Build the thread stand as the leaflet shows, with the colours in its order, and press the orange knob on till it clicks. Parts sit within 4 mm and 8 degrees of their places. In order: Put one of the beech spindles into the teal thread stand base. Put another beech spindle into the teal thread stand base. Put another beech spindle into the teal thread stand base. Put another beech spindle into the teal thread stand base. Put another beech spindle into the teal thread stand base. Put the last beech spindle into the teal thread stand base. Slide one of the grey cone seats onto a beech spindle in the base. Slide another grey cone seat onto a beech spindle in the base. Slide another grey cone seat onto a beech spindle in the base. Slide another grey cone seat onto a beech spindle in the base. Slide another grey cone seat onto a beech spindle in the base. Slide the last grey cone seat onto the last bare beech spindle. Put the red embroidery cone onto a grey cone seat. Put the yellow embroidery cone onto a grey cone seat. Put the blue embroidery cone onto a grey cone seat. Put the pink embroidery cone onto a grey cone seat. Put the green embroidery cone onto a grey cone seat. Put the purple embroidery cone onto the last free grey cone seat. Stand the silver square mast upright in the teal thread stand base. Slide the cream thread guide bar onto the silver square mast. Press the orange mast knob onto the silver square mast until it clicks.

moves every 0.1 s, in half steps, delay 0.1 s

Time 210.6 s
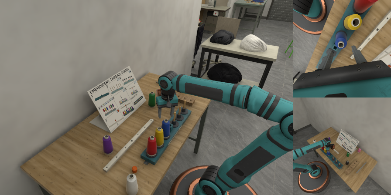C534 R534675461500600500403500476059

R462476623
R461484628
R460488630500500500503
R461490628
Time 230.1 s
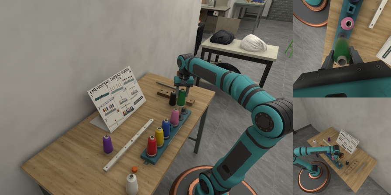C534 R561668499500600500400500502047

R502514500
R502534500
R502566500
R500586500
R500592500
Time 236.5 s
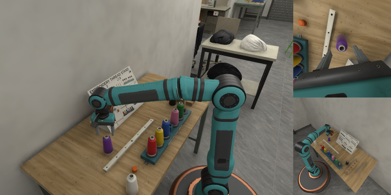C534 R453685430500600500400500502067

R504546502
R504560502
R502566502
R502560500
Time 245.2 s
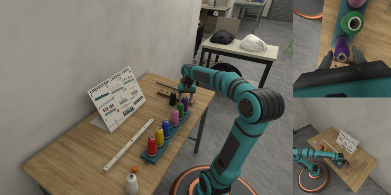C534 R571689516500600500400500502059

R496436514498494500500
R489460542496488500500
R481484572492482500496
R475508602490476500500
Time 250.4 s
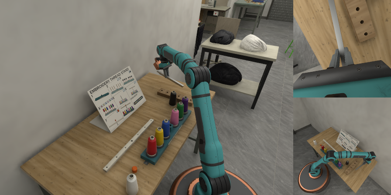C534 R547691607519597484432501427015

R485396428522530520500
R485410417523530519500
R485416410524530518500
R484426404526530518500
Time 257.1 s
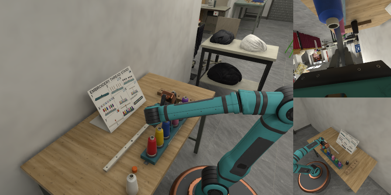C534 R544669470547540578415500552015

hold
hold
hold
R502498499500500500500
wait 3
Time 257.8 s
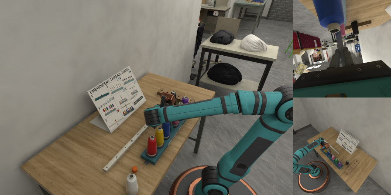C534 R544670470548540579414500552015

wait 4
R502498499500500500514
hold
hold
hold
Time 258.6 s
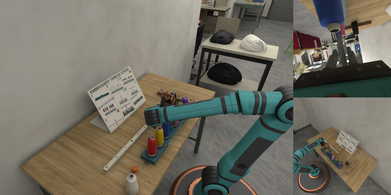C534 R544670470548540579414500552029

hold
hold
hold
hold
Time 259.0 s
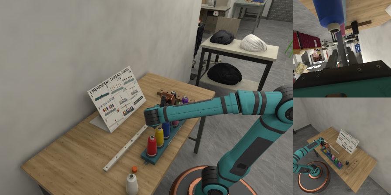C534 R544670470548540579414500552029

hold
R495494489498500501500
R487488475
R471478452497500502500
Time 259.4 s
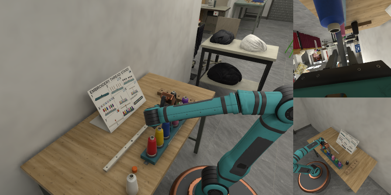C534 R543670469548540578415500552029

R456472435495500503503
R434478426486500508500
R414492424478502513505
R394518433469502519500
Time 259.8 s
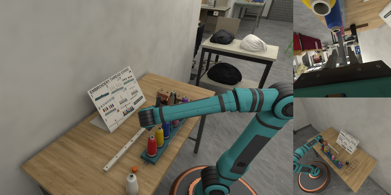C534 R535666458546545577414500551036

R384538444464502522506
R383558459461500524500
R391572471459500525503
R399584480457500526500
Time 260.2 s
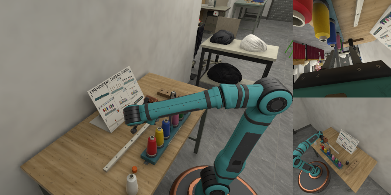C534 R515673449540565565415500552046

R404592489457500526500
R407598494458500528500
R410602499460500527500
R420600500465502524500
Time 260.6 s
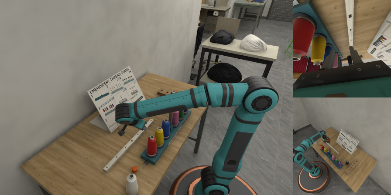C534 R498689447529584547415500552046

R433592502469500519500
R451576500476500515500
R468558501484500512500
R484538501491500508500
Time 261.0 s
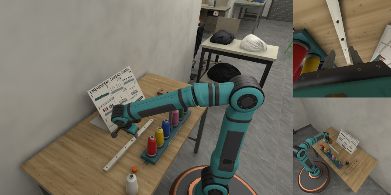C534 R487704447520593531415501553046

R496522500
R500510500
hold
hold
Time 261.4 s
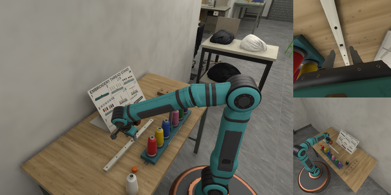C534 R486708447518594529415500553046

hold
R502508499
R502520499
R502536499502500499500
R503542501
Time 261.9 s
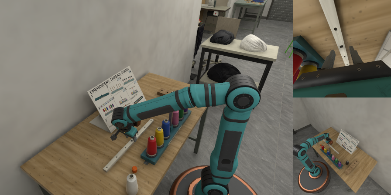C534 R485711447518594529415500553046

R503538501
R503526501
hold
hold
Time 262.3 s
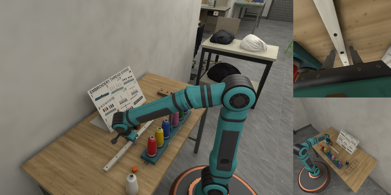C534 R486717447518594530415500553046

hold
R502498499500500500460
R502498499500500500460
R502498499500500500467
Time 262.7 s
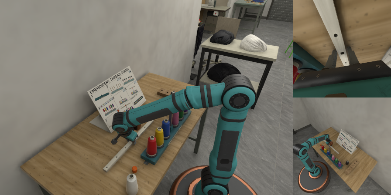C534 R486717447518594530415500553033

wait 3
R503484501
R507466503
R519438512
R537416522
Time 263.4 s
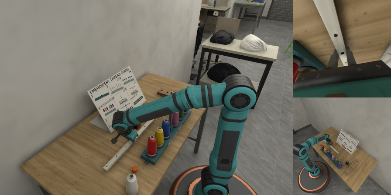C534 R486715447518594529415500552024

R554398535
R569390542
R576388547
R579388548
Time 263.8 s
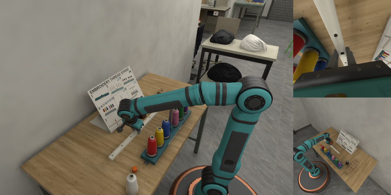C534 R495698453518594529415500552024

R577388549
R577388549
R576386547
R574384544500498500500
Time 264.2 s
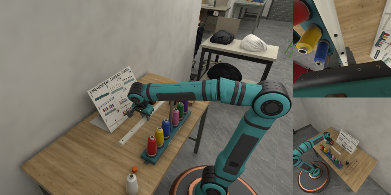C534 R507682460518594529415500552024

R570380541
R567378541
R563376539
R559378536
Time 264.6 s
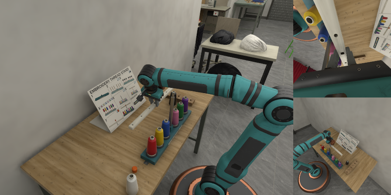C534 R520659469517594529414500552024

R552388532
R547404528
R538432521
R532458518
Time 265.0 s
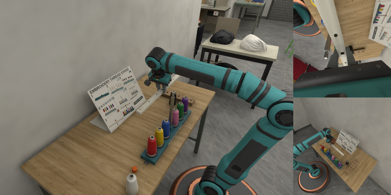C534 R529641474517594529414500552024

R518482510
R510498505
hold
R502502499
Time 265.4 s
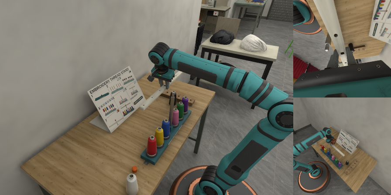C534 R532638476518594529414500552024

hold
hold
R515498491
R532498480
R551498469
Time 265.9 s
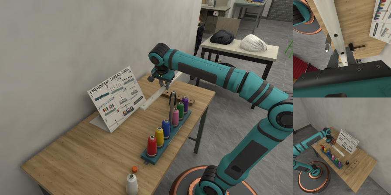C534 R533639476518594529414500552024

R558498465
R550502470
R538506477
R521504488
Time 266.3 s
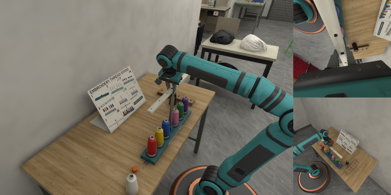C534 R541639471517594529414500552024

hold
hold
hold
hold
R502498499
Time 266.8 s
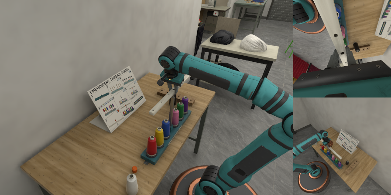C534 R543640469518594529414500552024

R502500499
R502504499
R502506499
R502508499
R502508499
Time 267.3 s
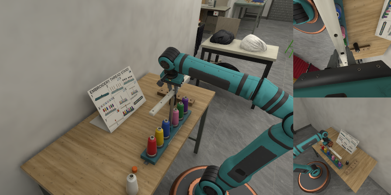C534 R543641469518594529414500552024

hold
hold
hold
R502512499
R502524499
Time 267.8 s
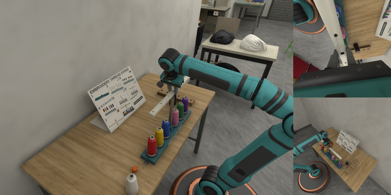C534 R543642469518594529414500552024

R502532499
R501526497
R501514497
hold
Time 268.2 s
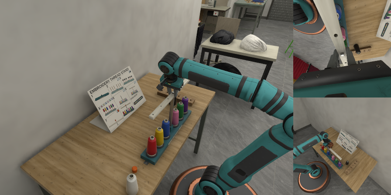C534 R543646469518594529414500552024

R502500499
hold
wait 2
R502498499500500500516
hold
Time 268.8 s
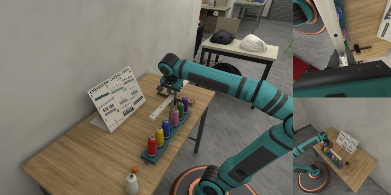C534 R543648469518594529414500552024

hold
hold
hold
hold
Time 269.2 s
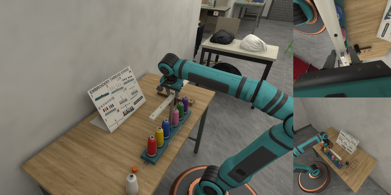C534 R543648469518594529414500552040

R502484499
R502470499
R498450492
R489444481
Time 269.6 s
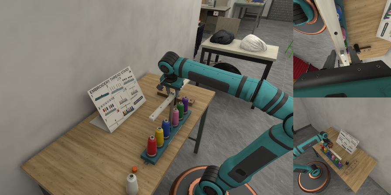C534 R543645469518594529414500552040

R470444455
R450454430
R434468407498498501500
R425480396497494502503
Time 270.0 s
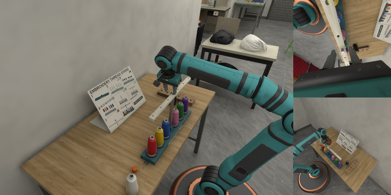C534 R539637463518594529414500552040

R422494390493490504500
R422502388490486503504
R422508388489484504500
R421514388487484505500
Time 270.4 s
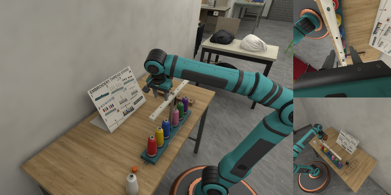C534 R524635443515595528411500546045

R420522388488482506500
R422530389487482506503
R425538393487480506500
R431544401485482506500
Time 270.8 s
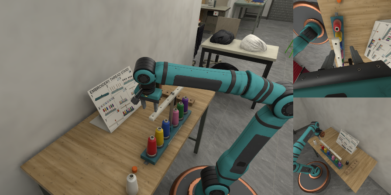C534 R510639424509597523407500537048

R439554414487482505500
R451564426487484505500
R459584438487484504500
R466600448487482504500
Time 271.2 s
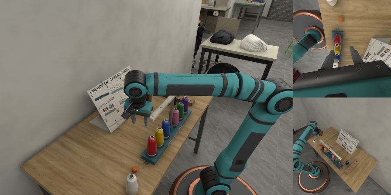C534 R500648410505598517404500527048

R471616456486482504500
R477624464486480503500
R484630473486482503500
R488630478486482503500
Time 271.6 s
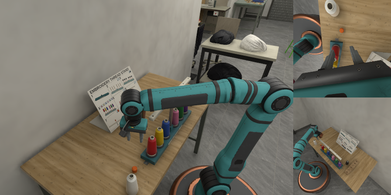C534 R495668402502599510401501516048

R493630483488484502500
R495628489490484501500
R497618492492488501500
R500602496492490503500
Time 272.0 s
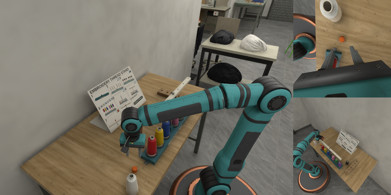C534 R493691399501600503400501506048

R502578496
R502558498
R502536498500498500500
R500522500
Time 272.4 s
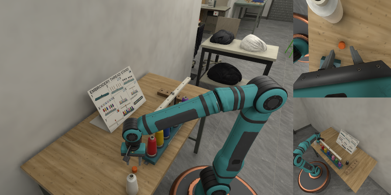C534 R493705399500600500400500503048

R502508500
hold
hold
hold
R502510502
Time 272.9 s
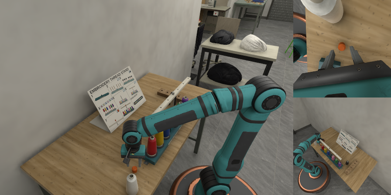C534 R493707399501600501400501502048

R504522502
R504540502
R504546500
R502542500500500502500
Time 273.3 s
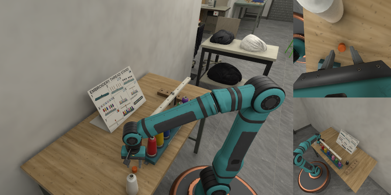C534 R493710399501600501400501502048

R502530500
R502516500
hold
hold
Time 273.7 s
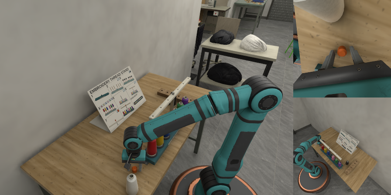C534 R493717399500600501400500502048

R502498500500500500460
R502498500500500500460
R502498500500500500460
R502498500500500500473
